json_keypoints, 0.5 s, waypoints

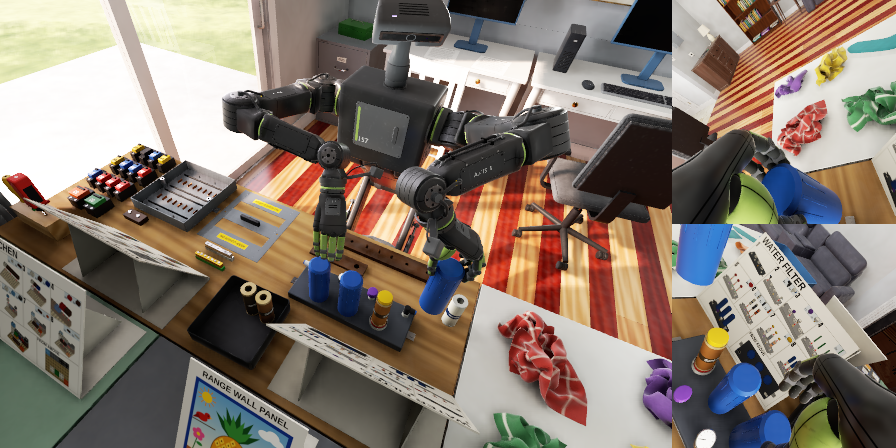R 465 49 245, 0 -1 -100, 89 45 -1, 58, tips 15 11 124, 21 83 126, 4 83 125, -12 84 122, -28 86 109. L 491 318 342, -1 -1 -100, 36 -93 1, 51, tips 15 -14 124, 21 -79 125, 4 -80 125, -12 -73 121, -28 -76 109. Base. Camera 964 272 891, -63 -28 -72, -46 89 5
{"right": {"points": [465.2, 50.5, 364.9, 430.1, 31.8, 245.1, 499.5, 67.0, 244.6], "thumb": [14.8, 10.5, 124.0], "index": [20.9, 83.1, 125.5], "middle": [3.8, 83.4, 125.2], "ring": [-12.4, 83.5, 121.7], "little": [-27.8, 85.7, 109.1]}, "left": {"points": [491.8, 319.7, 462.4, 503.8, 285.0, 342.8, 478.5, 351.1, 342.0], "thumb": [14.5, -13.9, 124.4], "index": [21.5, -79.0, 125.4], "middle": [3.8, -80.5, 125.3], "ring": [-12.4, -73.5, 121.3], "little": [-27.9, -75.8, 109.3]}, "base": [0.0, 0.0, 0.000]}

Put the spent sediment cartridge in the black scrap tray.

{"right": {"points": [480.2, 169.0, 343.5, 447.7, 147.6, 223.5, 513.7, 189.1, 223.5], "thumb": [14.8, 10.3, 124.0], "index": [20.9, 83.3, 125.6], "middle": [3.8, 83.6, 125.3], "ring": [-12.3, 83.7, 121.7], "little": [-27.7, 85.7, 109.1]}, "left": {"points": [489.8, 436.0, 444.7, 499.4, 408.6, 325.0, 479.3, 461.0, 324.5], "thumb": [16.2, -52.7, 113.3], "index": [20.1, -57.3, 120.4], "middle": [4.7, -67.6, 122.2], "ring": [-12.5, -70.1, 120.8], "little": [-27.8, -76.1, 109.3]}, "base": [0.0, -0.1, 0.000]}
